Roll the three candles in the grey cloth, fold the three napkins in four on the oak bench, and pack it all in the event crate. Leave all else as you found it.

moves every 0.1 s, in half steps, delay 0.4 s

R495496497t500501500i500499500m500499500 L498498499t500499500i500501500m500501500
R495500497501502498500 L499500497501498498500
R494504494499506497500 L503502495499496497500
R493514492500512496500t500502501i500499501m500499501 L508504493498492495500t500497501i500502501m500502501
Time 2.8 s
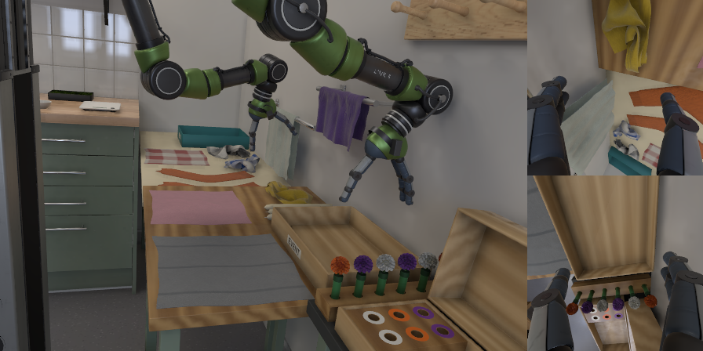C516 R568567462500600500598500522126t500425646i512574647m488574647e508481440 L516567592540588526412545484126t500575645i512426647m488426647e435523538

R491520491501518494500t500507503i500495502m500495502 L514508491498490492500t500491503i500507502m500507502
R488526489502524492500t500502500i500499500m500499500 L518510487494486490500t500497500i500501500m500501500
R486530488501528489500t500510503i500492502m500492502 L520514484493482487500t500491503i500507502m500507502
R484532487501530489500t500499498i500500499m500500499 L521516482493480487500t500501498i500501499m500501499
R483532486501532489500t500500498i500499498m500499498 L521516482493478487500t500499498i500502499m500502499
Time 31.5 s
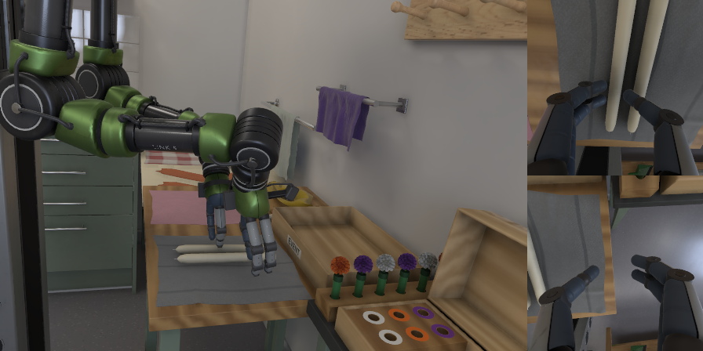C516 R505587417519598497530491405045t500469646i512531646m488531646e415528416 L485602470509600502524499403023t500520644i512480646m488480646e400529524

L501496512
L502490526498500499500
L508484545496500500500
L512478563494498499500
L519472578492498498500
L525472588491498500500
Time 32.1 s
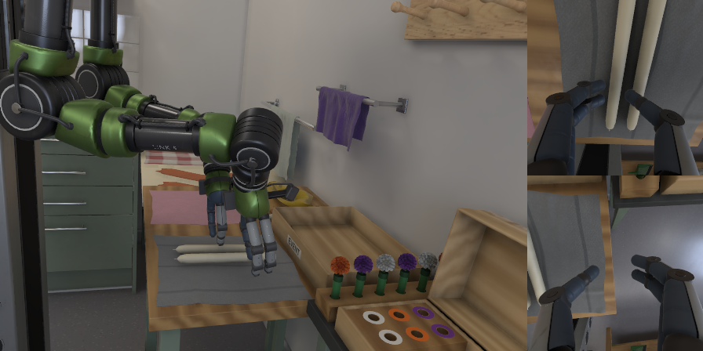C516 R505587417519598497530491405045t500469646i512531646m488531646e415528416 L485601471509600502524500403027t500523645i512478647m488479646e400529524

L532472592491500500500
L534478593491500500500
L539484592489498499500
L542492591489498499500
L545498594488498498500
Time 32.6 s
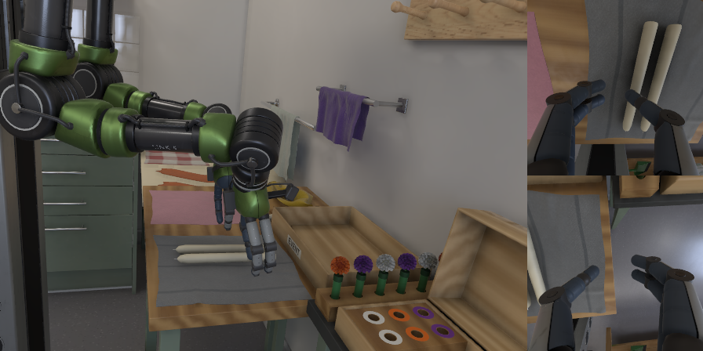C516 R505587417519598497530491405045t500469646i512531646m488531646e415528416 L488597484509600496524494403027t500523645i512478647m488478646e396528523

L548498596488500498500
L552500598486500497500
L555498596486500497500
L562498588488498498500
L568498577487498500500
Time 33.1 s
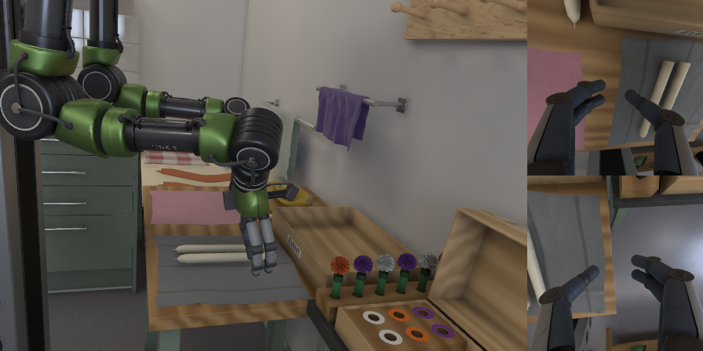C516 R505587417519598497530491405045t500469646i512531646m488531646e415528416 L497594504510599488525485404027t500523645i512478647m488478646e402529521

L574500560488500501500
L580502545491500500500
L589508532493500501500
L595518526492500502500
L585526519
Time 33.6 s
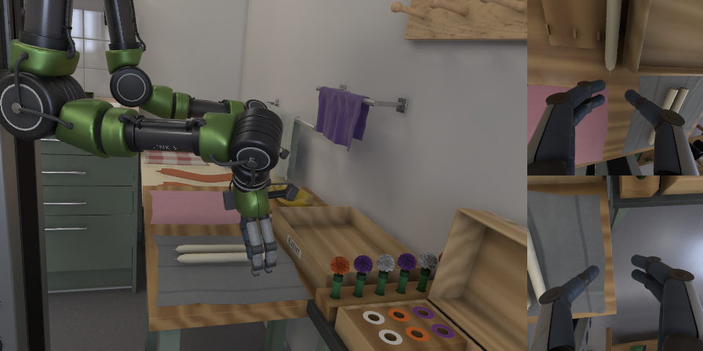C516 R505587418519598497530491405045t500469646i512531646m488531646e415528416 L511594524512597477525474407027t500523645i512478647m488478646e419528526

L569530512
L544532503
L524530497500500500500
L509520496
hold
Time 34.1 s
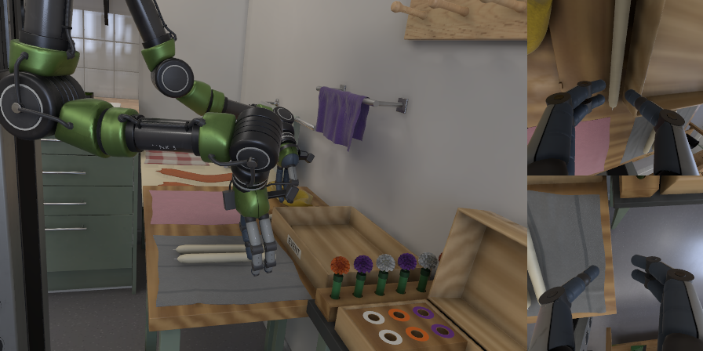C516 R505587418519598497530491405045t500469646i512531646m488531646e415528416 L530597532510595470525468409027t500523645i512478647m488478646e444519536

hold
hold
hold
L498500499
hold
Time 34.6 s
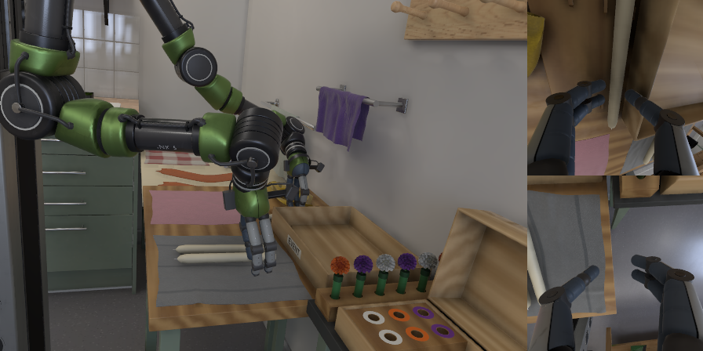C516 R505587418519598497530491405045t500469646i512531646m488531646e415527416 L536602532510595469526468409027t500523645i512478647m488478646e456512539

L498502499
L496504498
L496506498
L499508497
L499508497
L499508497
L498508499t500501500
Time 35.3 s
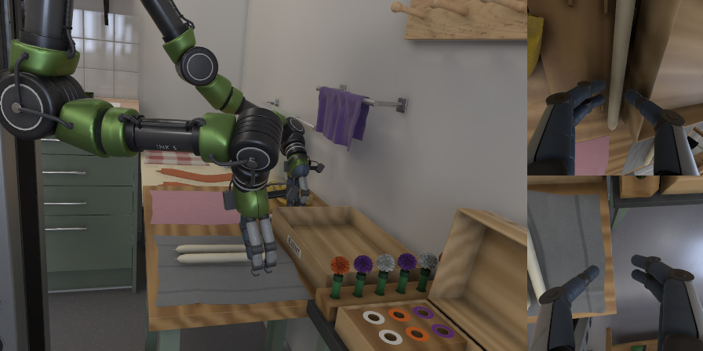C516 R505587418519598497530491405045t500469646i512531646m488531646e415527416 L537603532510595469526468409027t500523645i512478647m488478646e456512539

L496508498
L496508498
L497506496t500502501
hold
Lt500502501
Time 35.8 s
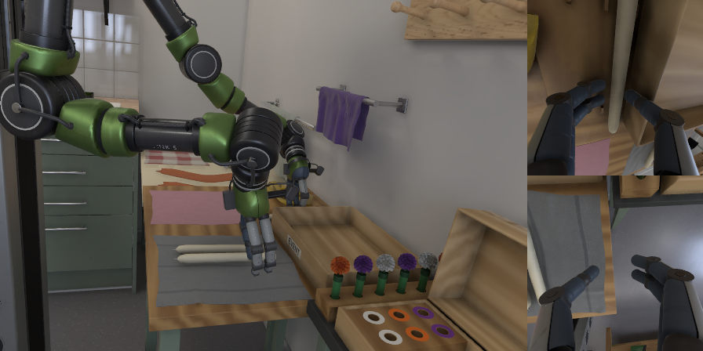C516 R505587418519598497530491405045t500469646i512531646m488531646e415527416 L537605531510595469526467409026t500522645i512478647m488478646e459510540

Lt500502500
hold
hold
Li500499500
hold
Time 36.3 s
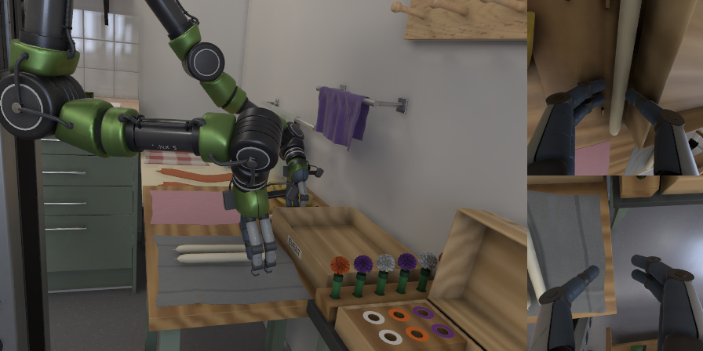C516 R505587418519598497530491405045t500469646i512531646m488531646e415527416 L537606531510595469526467409028t500523646i512478647m488478646e460509541

Lt500499500i500501500m500499501
L499500497t500496499i500503499m500502500
Lt500493498i500505498m500504499
L498500495t500492497i500507498m500506498
L498500495t500493498
Li500504499m500504499
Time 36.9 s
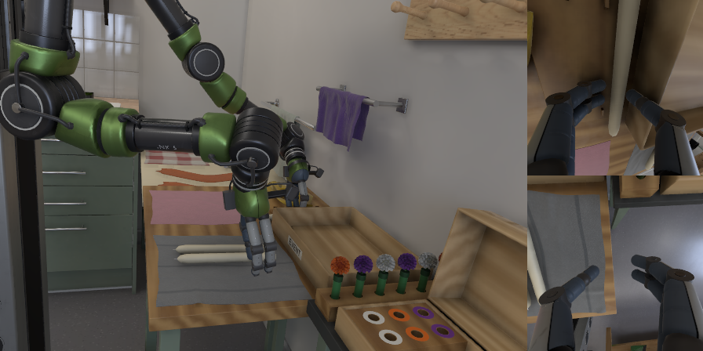C516 R505587418519598497530491405045t500469646i512531646m488531646e415527416 L537607531510595469526468409028t500524646i512479647m488478646e460509541

Li500504500
Lt500496499m500503500
Li500504499
Lt500495499i500505499
L498500499m500503499
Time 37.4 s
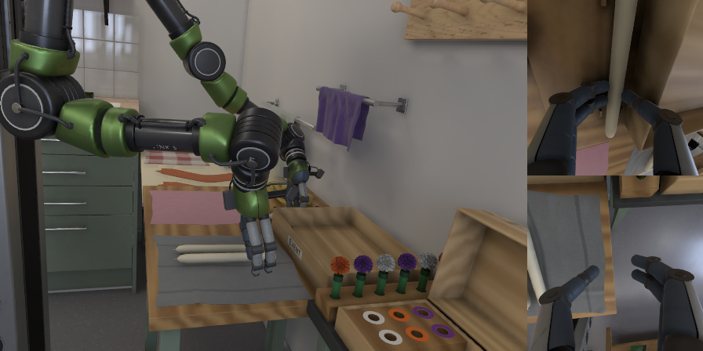C516 R505587418519598497530491405045t500469646i512531646m488531646e415527416 L537607530510595469526468409016t500517644i512484645m488483645e461508540

hold
hold
hold
L497496501
L497490501
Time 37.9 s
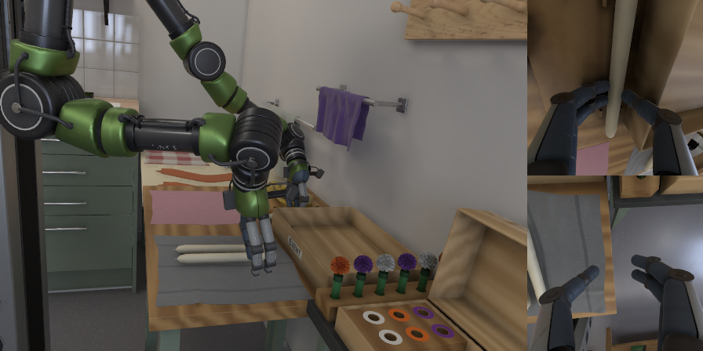C516 R505587418519598497530491405045t500469646i512531646m488531646e415527416 L537607530510595469526468409015t500517644i512485646m488484645e461508541

L497482501
L496476503
L494470506
L493468510
L492468511
L492472511
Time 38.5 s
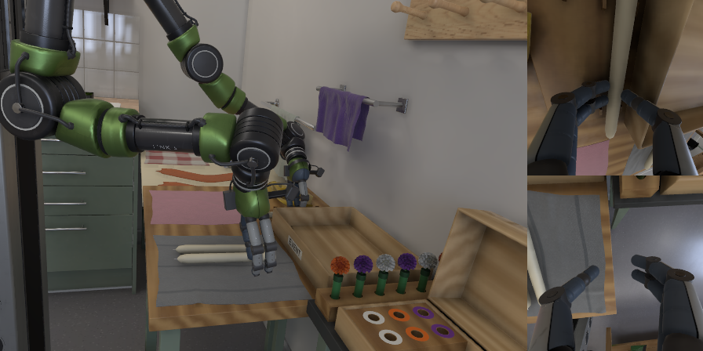C516 R506587418519598497530491405045t500469646i512531646m488531646e415528416 L537605531510595469526468409015t500517644i512485646m488484645e459510540

L491480509t500495499i500506498m500504500
L492486507
L494490503
Lt500494498i500507498m500505499
hold
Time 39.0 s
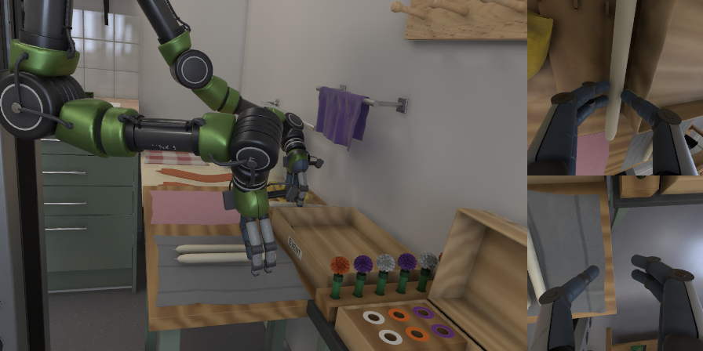C516 R505587418519598497530491405045t500469646i512531646m488531646e415527416 L536599533510595469526468409015t500517644i512485646m488484645e453514539

Lt500496499m500504499
Lt500497499i500502500m500503499
Lt500501503i500500503m500502502
Lm500501502
Lt500501503i500501502m500502502
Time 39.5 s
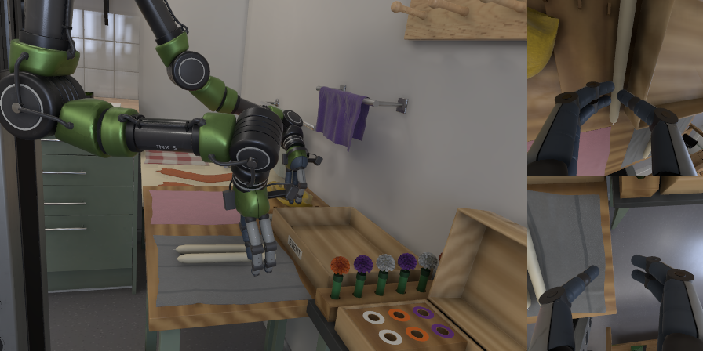C516 R505587418519598497530491405045t500469646i512531646m488531646e415527416 L535598534510595469526468409004t500511643i512491644m488488645e451515539

Lt500497501i500505500m500505500
Lt500495500m500506500
Lt500494500
Lt500497499i500503499m500502499
Lt500494497i500505498m500505498
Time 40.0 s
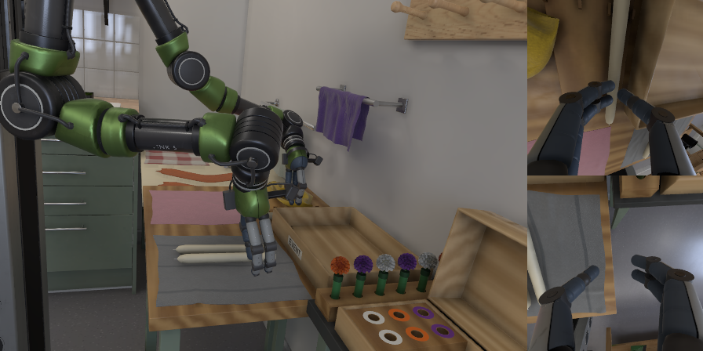C516 R505587418519598497530491405045t500469646i512531646m488531646e415527416 L535598534510595469526468409003t500511646i512492647m488491647e451515539

Lt500493496i500506497m500506497
Lt500494497i500505498
Lt500498500i500502500m500502500
hold
Lt500499500i500500499m500500499
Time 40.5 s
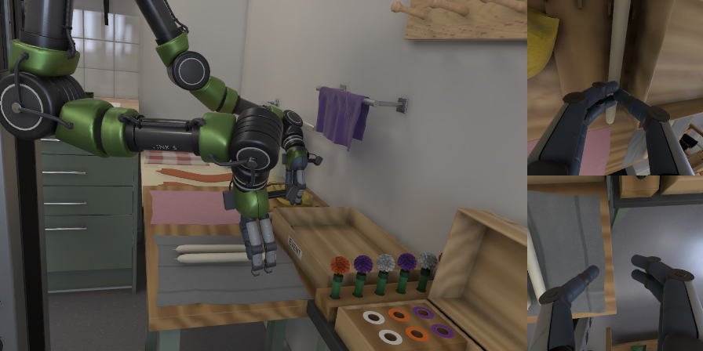C516 R505587418519598497530491405045t500469646i512531646m488531646e415527416 L535598534510595469526468409000t500505644i512497646m488497646e451515539

L498500499502500501500t500501500i500499500m500499500
Lt500508500i500491500m500491500
L498502499504502502500t500503500i500497500m500497500
L497504496504502502500t500509500i500490500m500490500
L497504496506502501500t500502500i500497500m500497500
L497506496506500501500t500508500i500492500m500492500
L497506496508500502500t500503500i500497500m500497500
L497508496508500502500t500507500i500493500m500493500
L500510496510500503500t500502500i500497500m500497500
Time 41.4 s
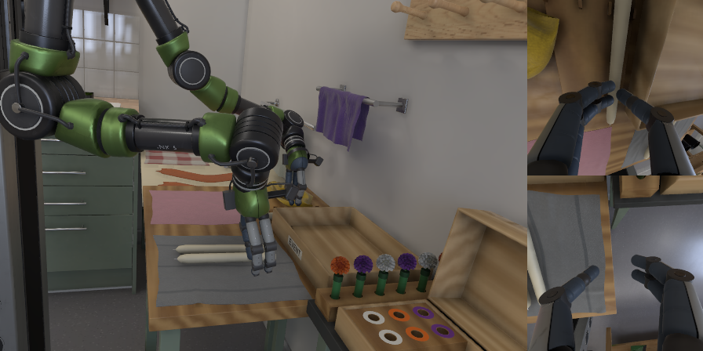C516 R505587418519598497530491405045t500469646i512531646m488531646e415527416 L535599534509595471525470408003t500511645i512491646m488491646e452515538

L500512496511500501500t500505500i500494500m500494500
L500514496512500502500t500503500i500497500m500497500
L497512496511500501500t500504500i500496500m500496500
L499510497508500502500
L498506499
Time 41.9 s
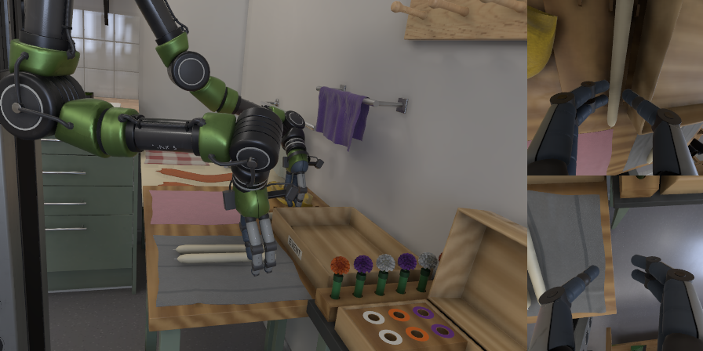C516 R505587418519598497530491405045t500469646i512531646m488531646e415527416 L535601533507597476526475407019t500519645i512483646m488483646e452515537

hold
hold
hold
hold
L498500499
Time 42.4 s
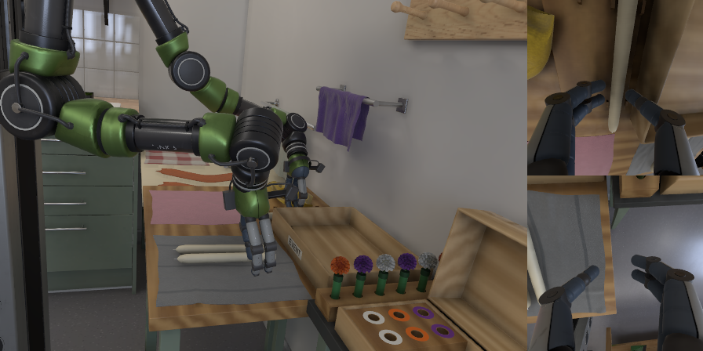C516 R505587418519598497530491405045t500469646i512531646m488531646e415527416 L535603532506598483526482405028t500523645i512478646m488478646e452515535

hold
L498502499
L498504499
L498506499
L499508497
L497508496
L499508497
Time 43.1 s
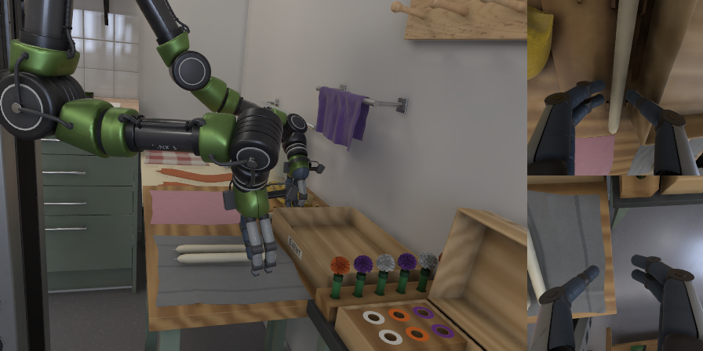C516 R505587418519598497530491405045t500469646i512531646m488531646e415527416 L535604532506598483526482405028t500523645i512478646m488478646e453515536

L498508499503500499500
L498508499
hold
L497506496
hold
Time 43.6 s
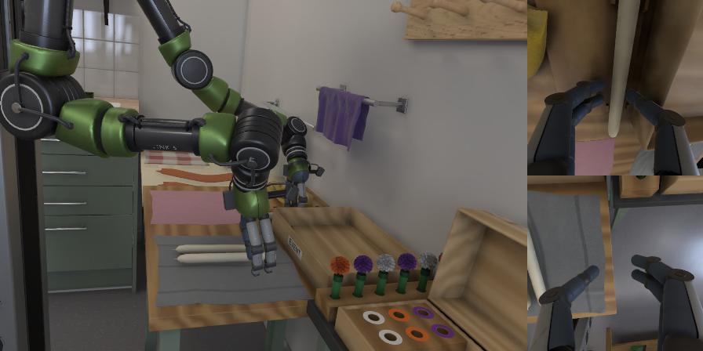C516 R505587418519598497530491405045t500469646i512531646m488531646e415527416 L535606532505598483526482405028t500523645i512478646m488478646e454514536

hold
hold
hold
hold
L497502496502500501500
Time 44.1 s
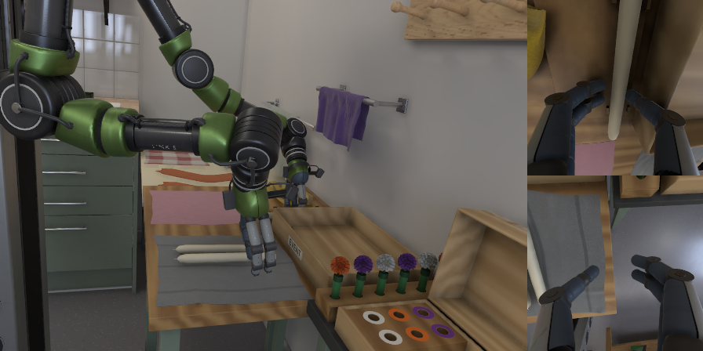C516 R505587418519598497530491405045t500469646i512531646m488531646e415527416 L535607532506598484526483405028t500523645i512478646m488478646e455514536

L498502495t500497500i500502500m500502500
L499502493504500502500t500494498i500505499m500504499
L498502492504500500500t500492497i500507498m500506498
Lt500493498m500505499
Lt500495499i500504499m500504499
L498500499502500501500i500504499
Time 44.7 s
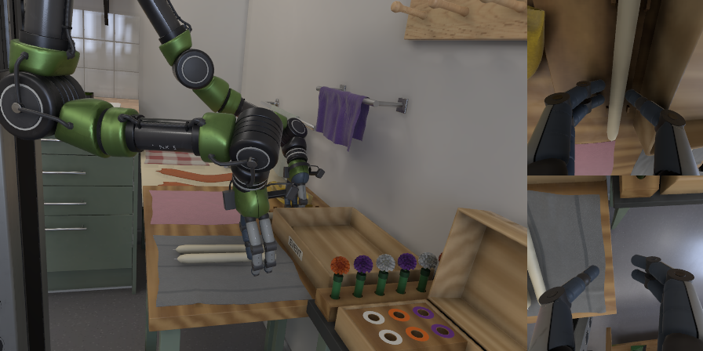C516 R505587418519598497530491405045t500469646i512531646m488531646e415528416 L535607532506599485526484405027t500523645i512478646m488478646e455514536

Lt500496499i500505499m500504499
hold
hold
Lt500495499
hold
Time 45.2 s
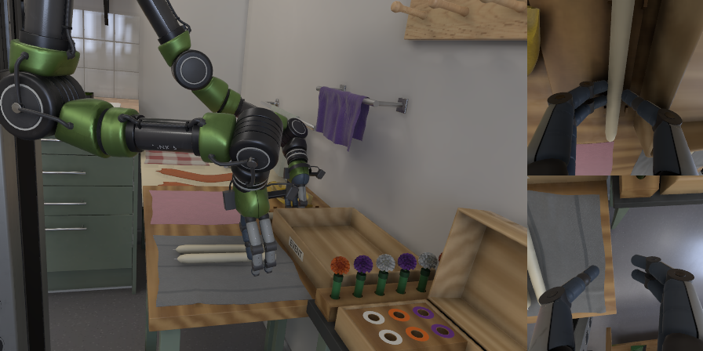C516 R505587418519598497530491405045t500469646i512531646m488531646e415528416 L535608531505599486526486405017t500517644i512482645m488482645e454514535

hold
L495490504
L490480506
L478476507
L461480504
L438486496
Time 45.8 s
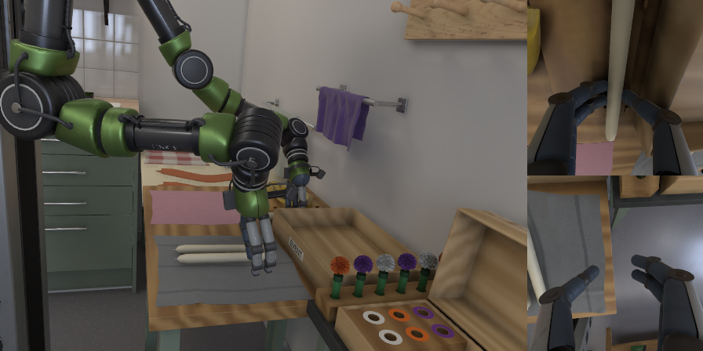C516 R505587418519598497530491405045t500469646i512531646m488531646e415527416 L535608531505599487526486404017t500517644i512483645m488483645e454514535

L418492488
L408496480
L409498479
L413500476
L414500474
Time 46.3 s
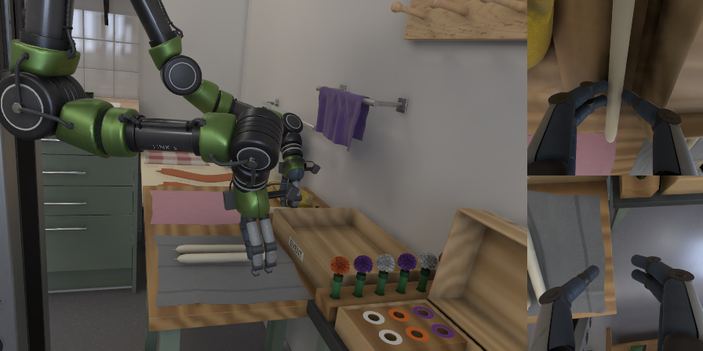C516 R505587418519598497530491405045t500469646i512531646m488531646e415528416 L528604532505599487526486404017t500517644i512483646m488483645e441521532

L413502472
L414502470
L417502469
L422500467
L426500465
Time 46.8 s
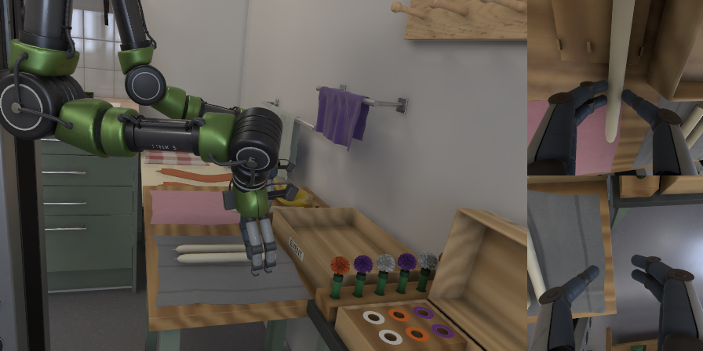C516 R505587418519598497530491405045t500469646i512531646m488531646e415528416 L511604527505599487526486404017t500517644i512483646m488483645e424527527

L430502458500502500500
L434502446501504498500
L440500434500504496500
L454500425500504496500
L469500422
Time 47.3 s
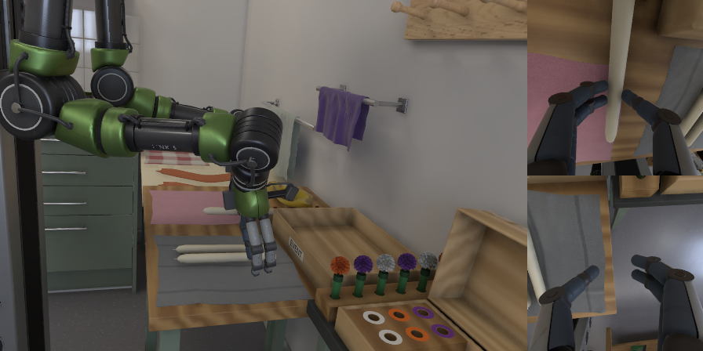C516 R505587418519598497530491405045t500469646i512531646m488531646e415528416 L493604520505599487526486404017t500517644i512483646m488483645e406529521

L486500420
L496500418
L503502413
L508502413
L510504419
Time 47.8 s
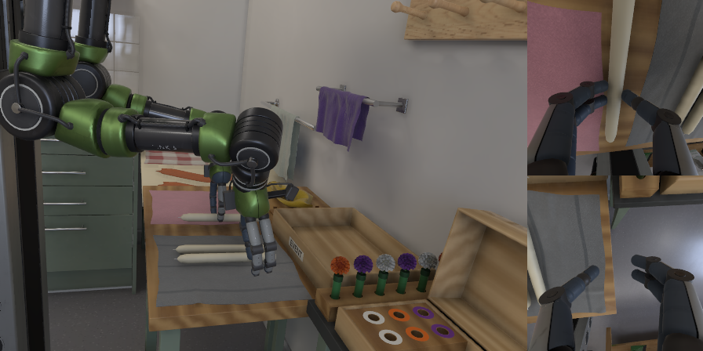C516 R505587417519598497530491405045t500469646i512531646m488531646e415528416 L482605506507599488523486404017t500517644i512483646m488483645e392528519

L508504430
L506508446
L505508462
L502506479
hold
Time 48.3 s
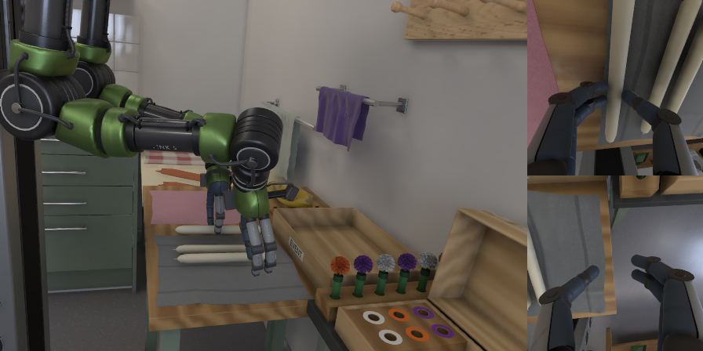C516 R505587418519598497530491405045t500469646i512531646m488531646e415528416 L482605488507599488523487404017t500517644i512483646m488483645e393528523

hold
hold
Lt500494498m500504500
L497500501500502500500
hold
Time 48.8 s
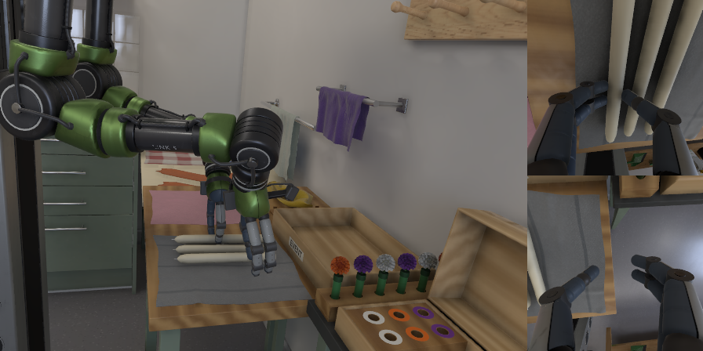C516 R505587417519598497530491405045t500469646i512531646m488531646e415528416 L484607480507599487523486404017t500517644i512483646m488483645e396528524

L498502499
L499504497502500501500
L499506497t500494498i500506499m500505499
L499504497
L498504499503502499500
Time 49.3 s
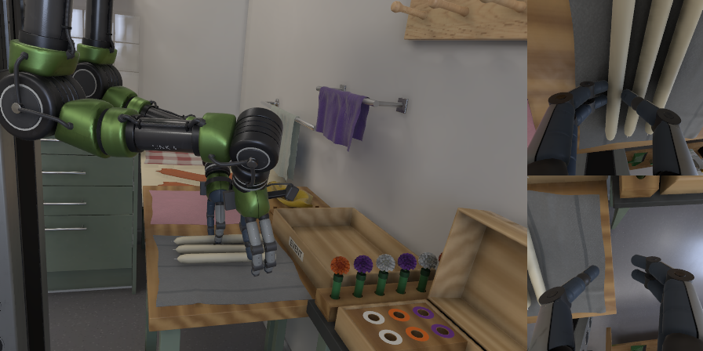C516 R505587417519598497530491405045t500469646i512531646m488531646e415528416 L483607480506599487522486404017t500517644i512483646m488483646e396528523

hold
hold
L498500499
Lt500493498i500506498m500506498
hold
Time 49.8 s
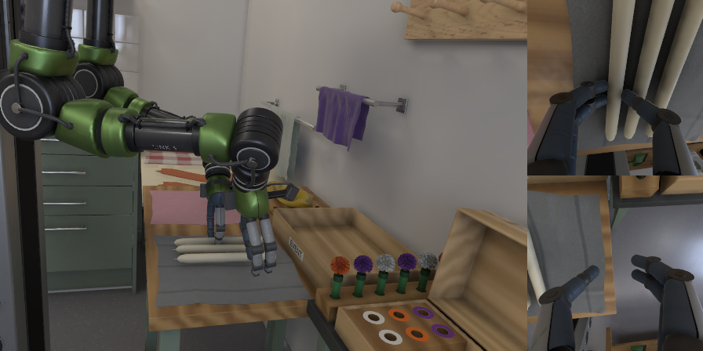C516 R505587417519598497530491405045t500469646i512531646m488531646e415528416 L483608479506599489522488403016t500517644i512483646m488483646e397528523

hold
L497500501t500497499i500503499m500503499
L496500503t500500499i500501500m500500501
Lt500501500i500499500m500498500
L498500504t500502500i500497500m500497500
Lt500503500i500496500m500496500
Lm500497500
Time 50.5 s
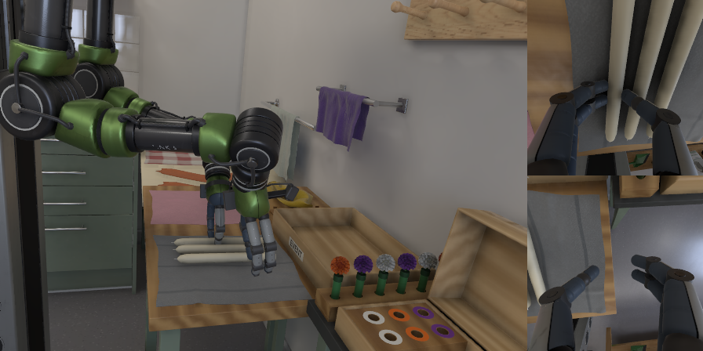C516 R505587417519598497530491405045t500469646i512531646m488531646e415528416 L483608479506599489522488403017t500517644i512483646m488483646e397528523

Lt500502500i500497500m500498500
L498498499t500502501
L497490501t500502501m500499500
L496482503t500502501
L498464504
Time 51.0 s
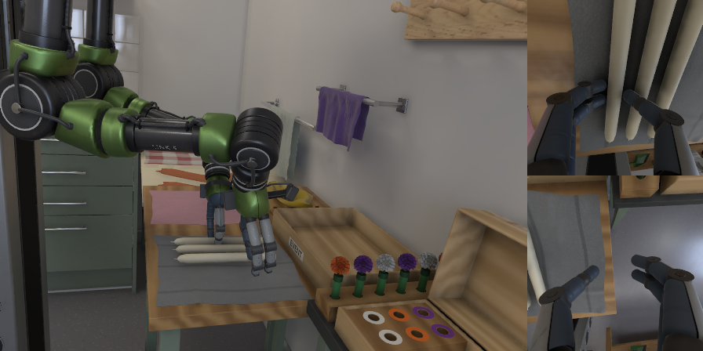C516 R505587417519598497530491405045t500469646i512531646m488531646e415528416 L483609480506599489522488403024t500520644i512479647m488479647e397528523

L498454504t500501500
L498462504t500501500
L496480503
hold
hold
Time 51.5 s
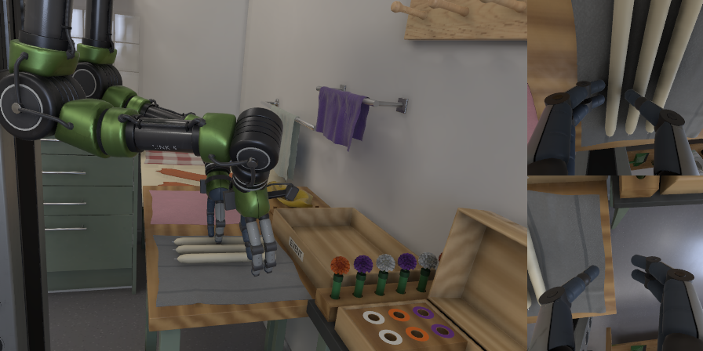C516 R505587417519598497530491405045t500469646i512531646m488531646e415528416 L483605480506599489522488403028t500523645i512478647m488478647e396528524

hold
R501498512 L495498502
R500498525501502503500t500501499 L492498502
R503500545500502504500t500505499i500498500m500498500 L486496504502500501500
R504500561501504507500t500502500 L483496507
R506502578501504507500t500504500i500497500m500497500 L477496508504500502500
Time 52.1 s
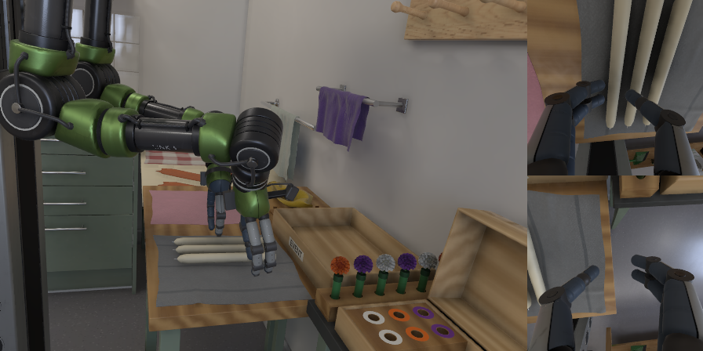C516 R505587418519598497530491405045t500469646i512531646m488531646e415528416 L483601481506599489522488403028t500523645i512478647m488478647e394528524

R505502589502506508500t500500501 L475496509504500502500
R504504595502506508500t500503500i500498500m500498500 L472496510505500503500
R504504595502504508500t500500501 L472496510505500503500
R501504596501504507500t500503499i500498500m500498500 L472498510505500503500
R499504595502504505500t500501500 L472498510
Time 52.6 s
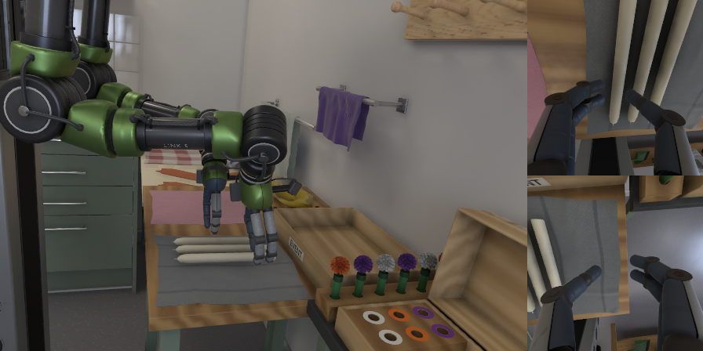C516 R507588429514599496528492404039t500472645i512528646m488528646e417528413 L480601482505599490522489403028t500523645i512478647m488478647e392528525

R498506597502504505500t500504499 L473498508505500503500
R497508598501502507500t500501500i500498500m500498500 L473498508
R497510598501502507500t500503499i500498500m500498500 L473500508505500503500
R494512599502502508500t500500501 L472502510505500503500
R494514596503502506500t500503500i500498500m500498500 L470502509507500504500
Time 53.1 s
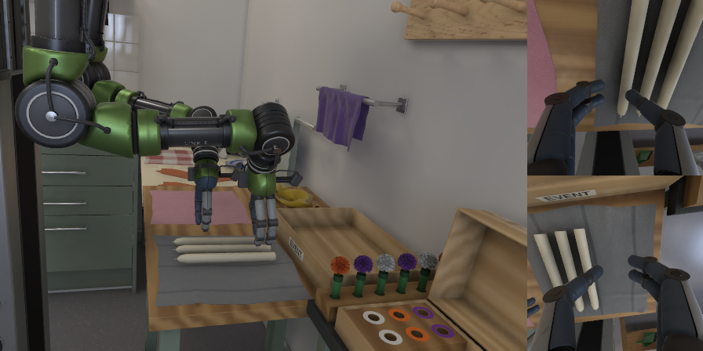C516 R507589450509600496524494403034t500475645i512526646m488526646e423529412 L474600484504600494522493403028t500523645i512478647m488478647e387527526

R492514596502502505500t500500501 L466504509507500504500
R488516594t500503499i500498500m500498500 L466506509507500504500
R487518593501502503500t500499500i500499500m500499500 L470508509508500502500
R483524591 L476508507
R482530588 L482510504505500503500
